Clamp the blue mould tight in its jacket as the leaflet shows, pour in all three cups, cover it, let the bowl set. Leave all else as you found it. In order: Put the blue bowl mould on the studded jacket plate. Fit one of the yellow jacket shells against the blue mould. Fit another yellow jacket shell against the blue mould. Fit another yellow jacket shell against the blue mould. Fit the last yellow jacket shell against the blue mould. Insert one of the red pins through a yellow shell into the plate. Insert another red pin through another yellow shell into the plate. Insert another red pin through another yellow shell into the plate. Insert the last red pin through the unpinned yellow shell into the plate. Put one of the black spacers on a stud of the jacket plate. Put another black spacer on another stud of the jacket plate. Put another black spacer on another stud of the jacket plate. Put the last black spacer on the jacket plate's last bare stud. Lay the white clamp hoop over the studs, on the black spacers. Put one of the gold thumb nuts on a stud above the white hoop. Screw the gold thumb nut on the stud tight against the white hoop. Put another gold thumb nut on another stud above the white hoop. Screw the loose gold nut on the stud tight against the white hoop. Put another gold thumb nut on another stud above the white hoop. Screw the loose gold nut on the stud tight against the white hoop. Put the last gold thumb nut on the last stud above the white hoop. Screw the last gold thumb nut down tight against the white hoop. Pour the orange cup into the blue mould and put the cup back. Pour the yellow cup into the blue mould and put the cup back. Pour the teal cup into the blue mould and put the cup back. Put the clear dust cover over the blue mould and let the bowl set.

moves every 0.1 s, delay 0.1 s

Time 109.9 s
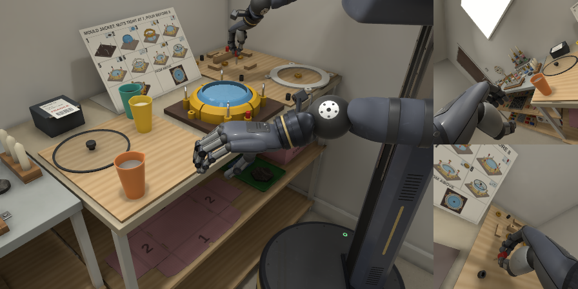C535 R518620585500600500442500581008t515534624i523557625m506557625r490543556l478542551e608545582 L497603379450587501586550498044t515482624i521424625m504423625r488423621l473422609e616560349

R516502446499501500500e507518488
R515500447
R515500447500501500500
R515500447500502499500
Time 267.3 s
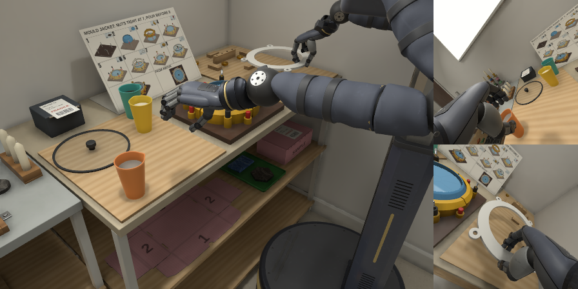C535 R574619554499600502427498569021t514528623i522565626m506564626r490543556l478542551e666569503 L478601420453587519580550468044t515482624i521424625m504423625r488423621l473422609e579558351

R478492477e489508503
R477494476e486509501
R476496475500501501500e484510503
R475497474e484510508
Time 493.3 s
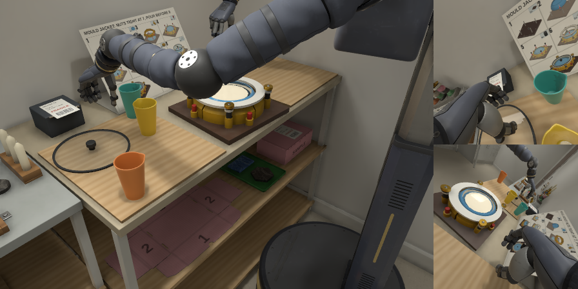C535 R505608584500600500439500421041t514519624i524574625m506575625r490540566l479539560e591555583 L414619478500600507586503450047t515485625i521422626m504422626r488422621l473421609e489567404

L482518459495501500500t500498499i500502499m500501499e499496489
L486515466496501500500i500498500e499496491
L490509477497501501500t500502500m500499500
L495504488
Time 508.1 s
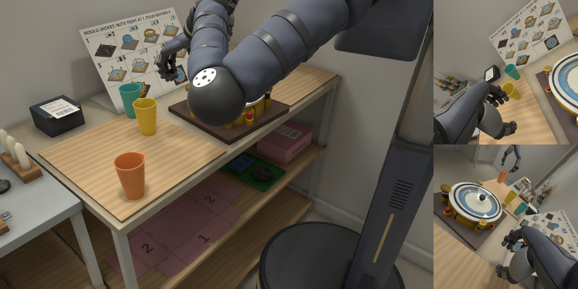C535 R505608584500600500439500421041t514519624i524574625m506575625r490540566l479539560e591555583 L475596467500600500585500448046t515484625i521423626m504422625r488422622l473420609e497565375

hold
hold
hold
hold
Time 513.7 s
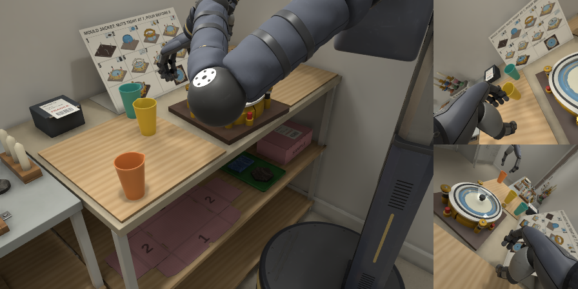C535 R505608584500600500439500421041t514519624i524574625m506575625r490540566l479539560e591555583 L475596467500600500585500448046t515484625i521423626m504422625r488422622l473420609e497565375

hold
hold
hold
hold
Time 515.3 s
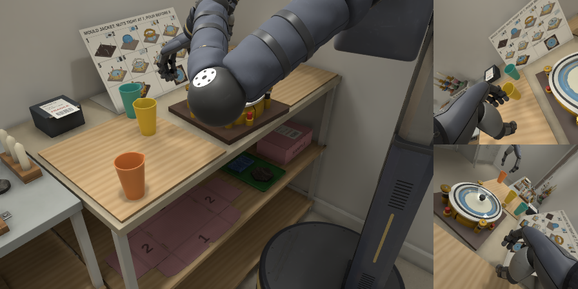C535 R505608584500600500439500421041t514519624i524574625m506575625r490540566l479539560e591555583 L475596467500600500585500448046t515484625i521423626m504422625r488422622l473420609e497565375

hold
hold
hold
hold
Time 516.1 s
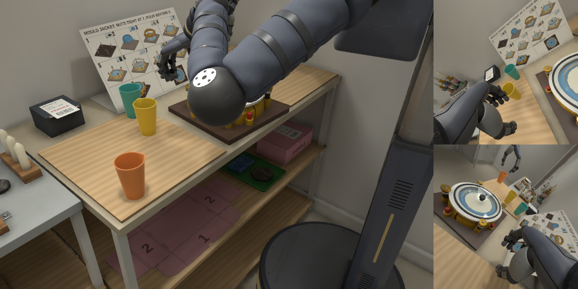C535 R505608584500600500439500421041t514519624i524574625m506575625r490540566l479539560e591555583 L475596467500600500585500448046t515484625i521423626m504422625r488422622l473420609e497565375

hold
hold
hold
hold
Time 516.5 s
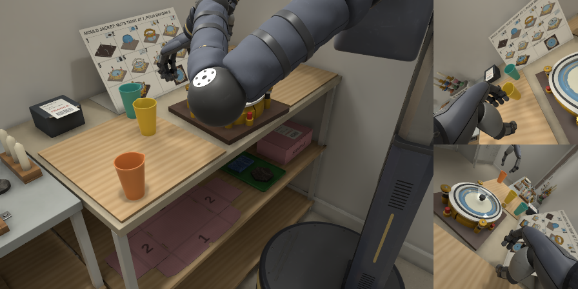C535 R505608584500600500439500421041t514519624i524574625m506575625r490540566l479539560e591555583 L475596467500600500585500448046t515484625i521423626m504422625r488422622l473420609e497565375

hold
hold
hold
hold
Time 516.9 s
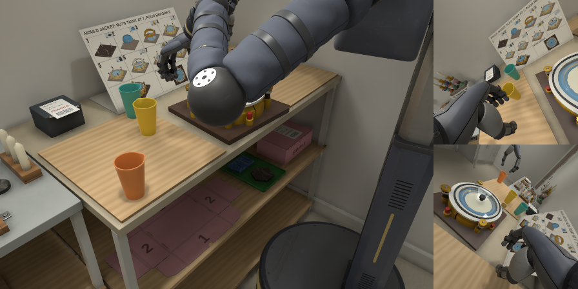C535 R505608584500600500439500421041t514519624i524574625m506575625r490540566l479539560e591555583 L475596467500600500585500448046t515484625i521423626m504422625r488422622l473420609e497565375

hold
hold
hold
hold
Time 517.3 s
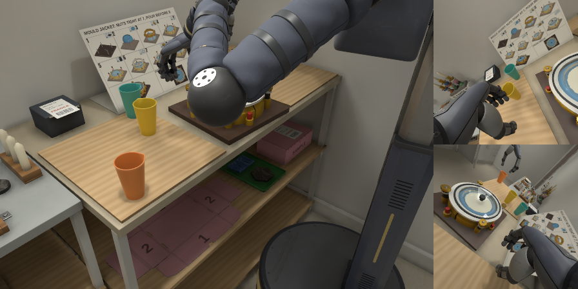C535 R505608584500600500439500421041t514519624i524574625m506575625r490540566l479539560e591555583 L475596467500600500585500448046t515484625i521423626m504422625r488422622l473420609e497565375

hold
hold
hold
hold
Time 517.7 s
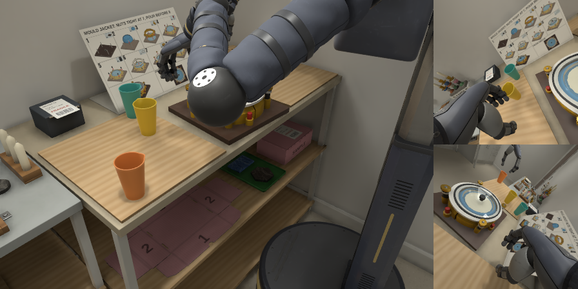C535 R505608584500600500439500421041t514519624i524574625m506575625r490540566l479539560e591555583 L475596467500600500585500448046t515484625i521423626m504422625r488422622l473420609e497565375

hold
hold
hold
hold
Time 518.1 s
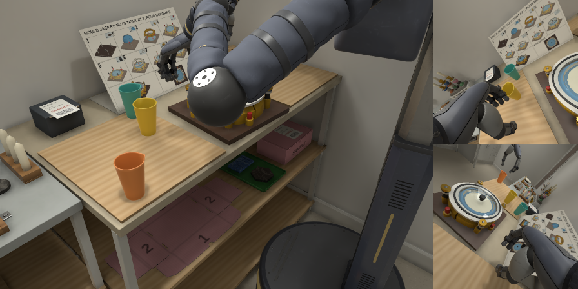C535 R505608584500600500439500421041t514519624i524574625m506575625r490540566l479539560e591555583 L475596467500600500585500448046t515484625i521423626m504422625r488422622l473420609e497565375

hold
hold
hold
hold
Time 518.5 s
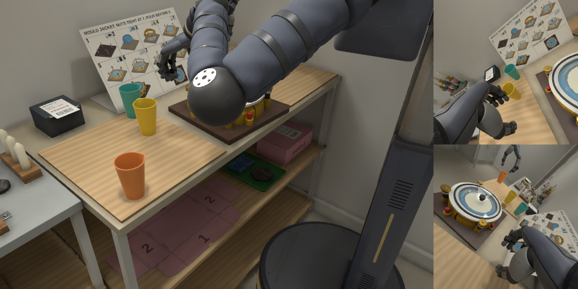C535 R505608584500600500439500421041t514519624i524574625m506575625r490540566l479539560e591555583 L475596467500600500585500448046t515484625i521423626m504422625r488422622l473420609e497565375

hold
hold
hold
hold
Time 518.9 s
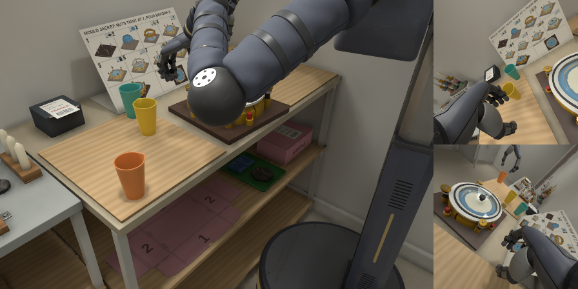C535 R505608584500600500439500421041t514519624i524574625m506575625r490540566l479539560e591555583 L475596467500600500585500448046t515484625i521423626m504422625r488422622l473420609e497565375

hold
hold
hold
hold
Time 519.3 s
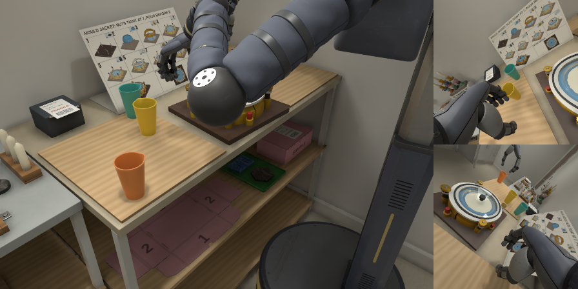C535 R505608584500600500439500421041t514519624i524574625m506575625r490540566l479539560e591555583 L475596467500600500585500448046t515484625i521423626m504422625r488422622l473420609e497565375

hold
hold
hold
hold
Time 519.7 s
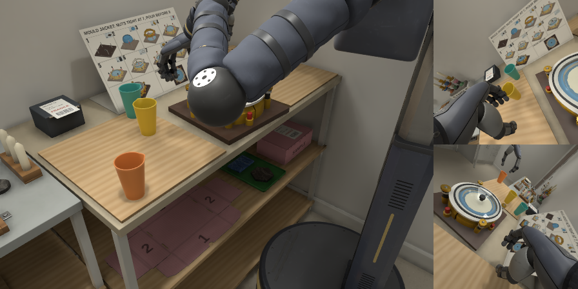C535 R505608584500600500439500421041t514519624i524574625m506575625r490540566l479539560e591555583 L475596467500600500585500448046t515484625i521423626m504422625r488422622l473420609e497565375

hold
hold
hold
hold
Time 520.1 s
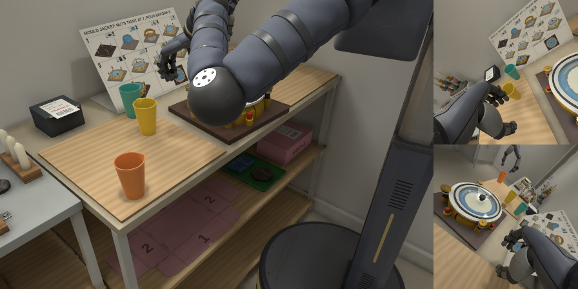C535 R505608584500600500439500421041t514519624i524574625m506575625r490540566l479539560e591555583 L475596467500600500585500448046t515484625i521423626m504422625r488422622l473420609e497565375

hold
hold
hold
hold
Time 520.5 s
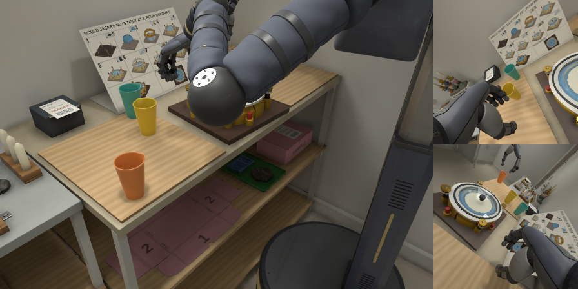C535 R505608584500600500439500421041t514519624i524574625m506575625r490540566l479539560e591555583 L475596467500600500585500448046t515484625i521423626m504422625r488422622l473420609e497565375

hold
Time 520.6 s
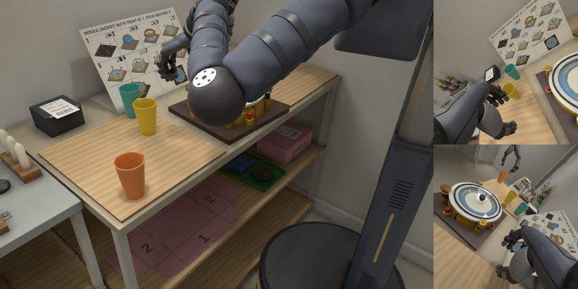C535 R505608584500600500439500421041t514519624i524574625m506575625r490540566l479539560e591555583 L475596467500600500585500448046t515484625i521423626m504422625r488422622l473420609e497565375

hold
hold
hold
hold
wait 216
done
